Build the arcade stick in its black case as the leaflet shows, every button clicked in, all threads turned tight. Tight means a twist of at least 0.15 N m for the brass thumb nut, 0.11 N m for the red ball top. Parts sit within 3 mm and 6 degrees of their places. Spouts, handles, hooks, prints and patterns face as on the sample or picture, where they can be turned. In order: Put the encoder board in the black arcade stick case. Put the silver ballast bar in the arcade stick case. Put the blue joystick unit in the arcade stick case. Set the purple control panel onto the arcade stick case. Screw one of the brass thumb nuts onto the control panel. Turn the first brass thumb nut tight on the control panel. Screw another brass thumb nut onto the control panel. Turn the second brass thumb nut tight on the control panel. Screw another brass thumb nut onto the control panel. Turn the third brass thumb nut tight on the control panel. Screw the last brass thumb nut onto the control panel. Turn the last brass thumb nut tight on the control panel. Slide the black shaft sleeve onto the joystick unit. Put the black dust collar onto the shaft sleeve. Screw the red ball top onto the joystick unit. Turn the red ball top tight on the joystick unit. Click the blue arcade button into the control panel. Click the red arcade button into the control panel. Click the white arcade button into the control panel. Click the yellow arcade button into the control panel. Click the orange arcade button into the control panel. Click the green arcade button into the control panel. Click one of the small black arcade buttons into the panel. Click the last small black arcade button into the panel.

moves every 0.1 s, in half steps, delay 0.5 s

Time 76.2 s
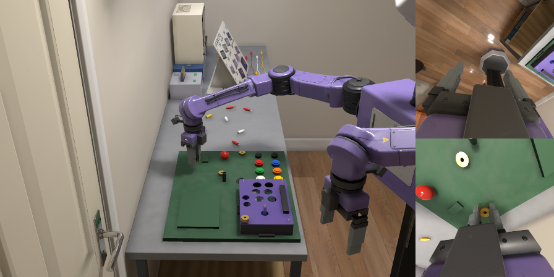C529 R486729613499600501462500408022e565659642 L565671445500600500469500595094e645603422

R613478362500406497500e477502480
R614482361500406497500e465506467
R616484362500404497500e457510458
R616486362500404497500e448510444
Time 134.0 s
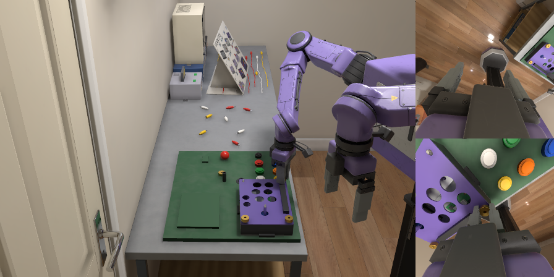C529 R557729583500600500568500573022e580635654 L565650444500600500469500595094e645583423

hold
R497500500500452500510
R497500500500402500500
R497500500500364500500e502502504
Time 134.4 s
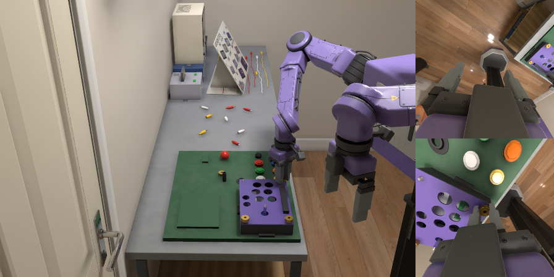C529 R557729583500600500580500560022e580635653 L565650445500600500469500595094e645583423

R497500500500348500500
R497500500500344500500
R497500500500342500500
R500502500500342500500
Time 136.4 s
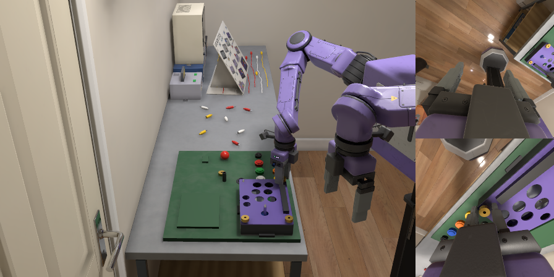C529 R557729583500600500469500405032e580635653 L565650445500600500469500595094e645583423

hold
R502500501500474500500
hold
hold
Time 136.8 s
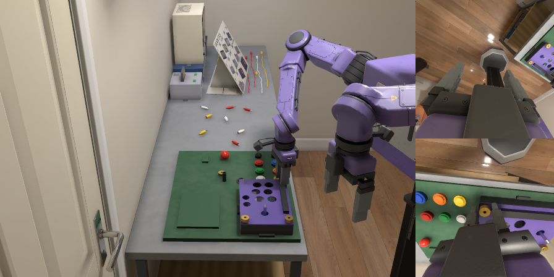C529 R557729583500600500551500414032e579634653 L565650445500600500469500595094e645583422

hold
hold
R500500500500548500468
R500500500500598500500
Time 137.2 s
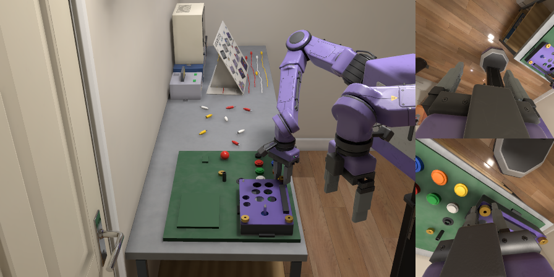C529 R557729583500600500565500424032e580634653 L565650445500600500469500595094e645583422

R500500500500636500500e499500502
R500500500500650500500
R500500500500654500500
R500500500500656500500e500502503
R498500499500656500500
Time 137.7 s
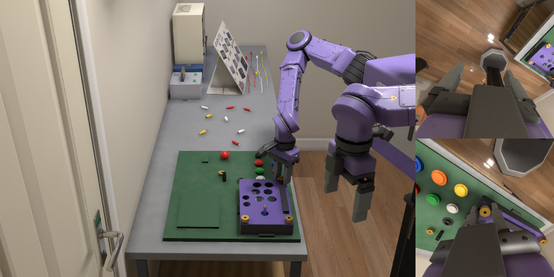C529 R557729583500600500556500417023e580634653 L565650445500600500469500595094e645583422

R498500499500656500500
R498500499502656501500e499502502
R498500499502658501500
R498500499502658501500
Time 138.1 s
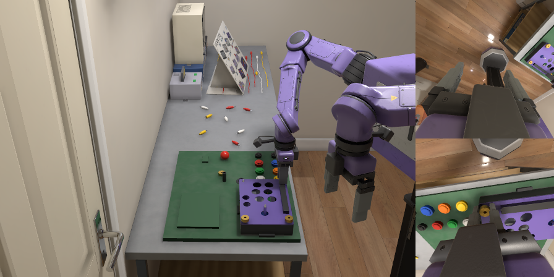C529 R557729583500600500478500402023e580634653 L565650445500600500469500595094e645583422

R498500499500658500500
R498500499499656502500
R498500499500656503500
R498500499502656501500
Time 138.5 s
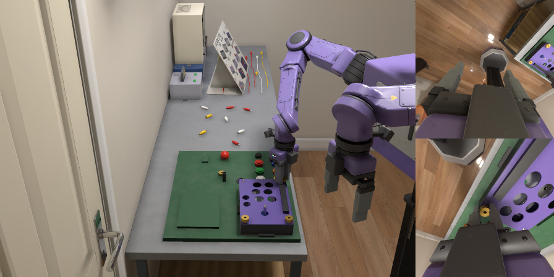C529 R557729583500600500411500453023e580635653 L565650445500600500469500595094e645583422

R498500499502656501500
R498500499502658501500
R498500499500658503500
R498500499500658503500
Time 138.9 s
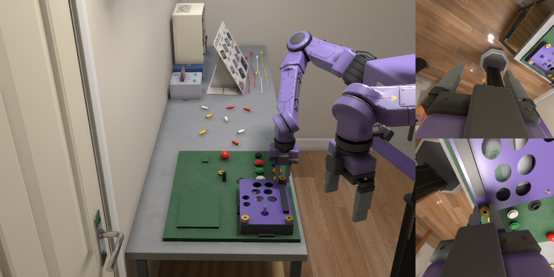C529 R557729583500600500407500538022e580635654 L565650445500600500469500595094e645583423

R498500499502656501500e503506503 Le500498500
R498500499500656500500
R498500499500648500500
R498500499502608501500
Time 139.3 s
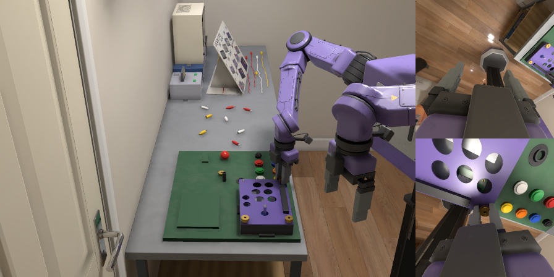C529 R557729583501600500469500595022e580635653 L565650445500600500469500595094e645583423

R498500499502562501500
hold
hold
hold
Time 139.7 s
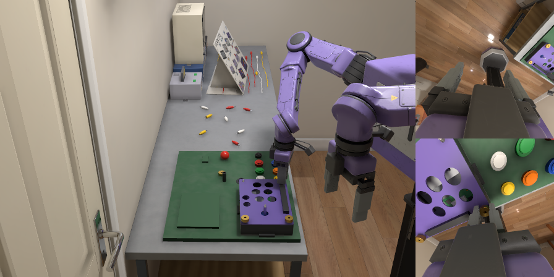C529 R557729583500600500553500585022e580636654 L565650445500600500469500595094e645583423

hold
R498500499500500500500
hold
hold
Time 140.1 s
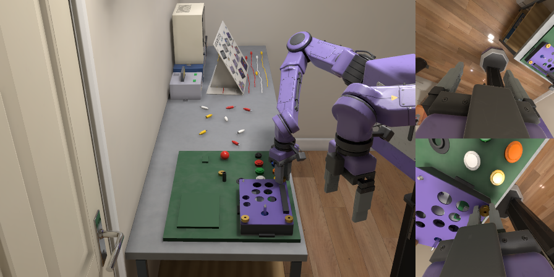C529 R557729583500600500580500560022e580636653 L565650445500600500469500595094e645583423

R498500499500450500510
R498500499500402500500
R500500500500364500500
R500500500500350500500
R502500501500346500500
R502500501500344500500
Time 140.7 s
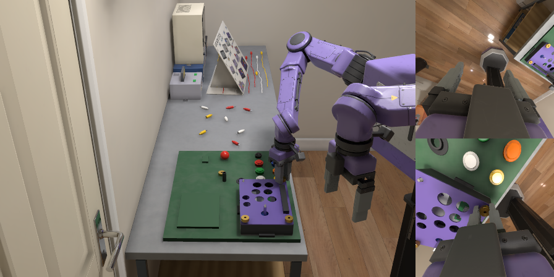C529 R557729583500600500580500560022e580636653 L565650445500600500469500595094e645583423

R500500500500344500500
R500500500501344498500
R500500500501344498500
R500500500501342498500e499498502
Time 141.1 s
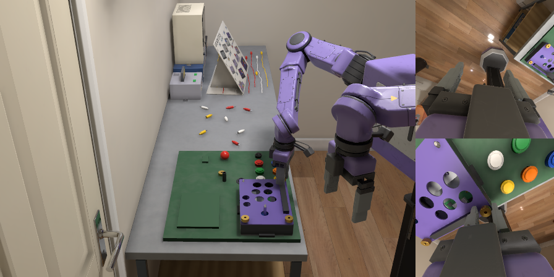C529 R557729583500600500521500598032e580635653 L565650444500600500469500595094e645583423

R500500500500342500500
R500500500500342500500
R500500500500344500500
R500500500500344500500
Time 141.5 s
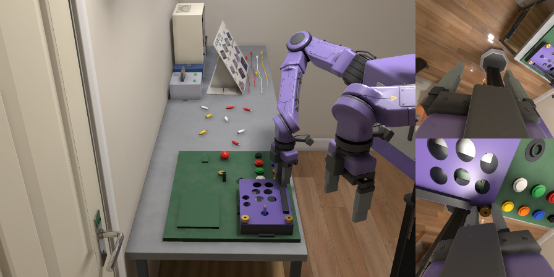C529 R557729583500600500439500579032e580635653 L565650445500600500469500595094e645583423

R500500500501344498500
R500498500501344498500e500502500 Le500498500
R500498500500344500500
R500500500500344500500
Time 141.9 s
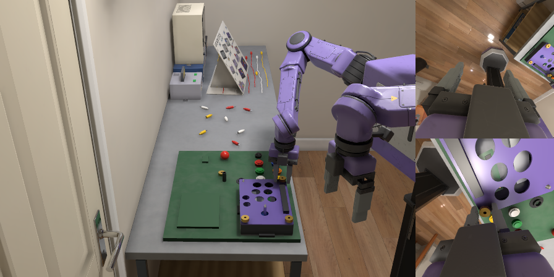C529 R557729583500600500400500504032e580635653 L565650445500600500469500595094e645583423

R500500500500344500500
R500500500500342500500
R500500500500342500500
R500500500500350500500
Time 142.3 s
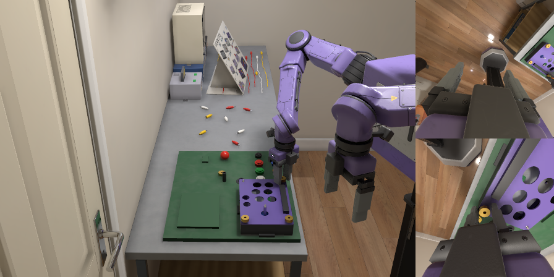C529 R557729583500600501432500427032e580635653 L565650445500600500469500595094e645583423

R500500500500392500500
R500500500500438500500
hold
hold
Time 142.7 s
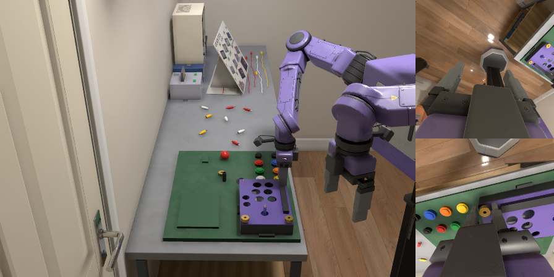C529 R557729583500600500512500401032e580634653 L565650445500600500469500595094e645583423

hold
hold
hold
R500500500500548500468
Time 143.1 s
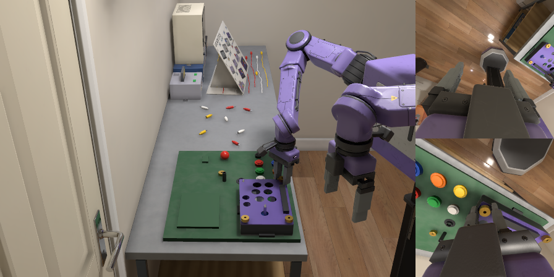C529 R557729583499600500564500423032e579634653 L565650445500600500469500595094e645583423

R500500500500598500500
R500500500500636500500e500504503
R500500500500650500500
R500500500500654500500
R501500498500656500500
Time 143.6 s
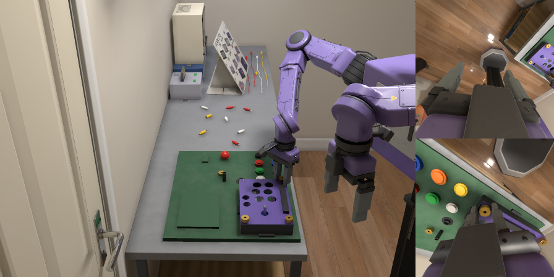C529 R557729583499600500562500421030e579634653 L565650445500600500469500595094e645583423

R501500498500656500500
R501500498500656500500
R501500498499656502500
R501500498499658502500
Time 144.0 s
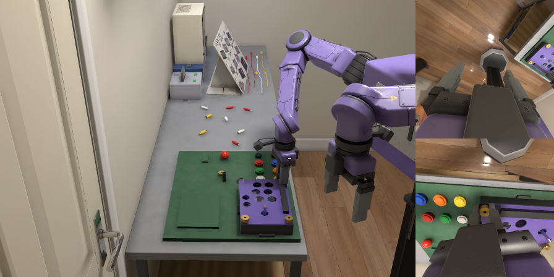C529 R557729583500600500499500400022e580634653 L565650445500600500469500595094e645583423

R500500497499658502500e502504504
R500500497500656500500
R500500497500656500500
R500500497500656500500
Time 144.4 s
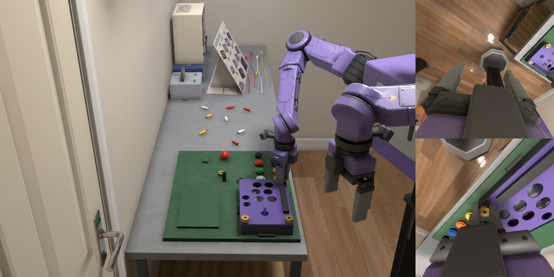C529 R557729583500600500424500436022e579634653 L565650445500600500469500595094e645583423

R498500499502658501500e500502503
R498500499502658501500
R498500499502658501500
R498500499500656503500
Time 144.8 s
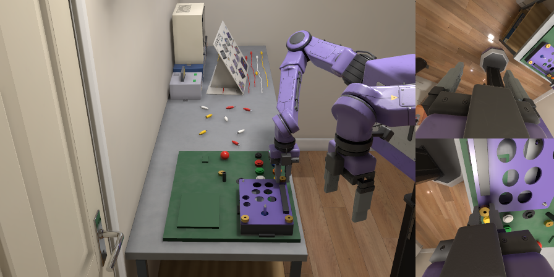C529 R557729583500600500401500517022e580634653 L565650445500600500469500595094e645583423

R498500499500656503500
R498500499502656501500
R497500500500656500500
R497500500500650500500
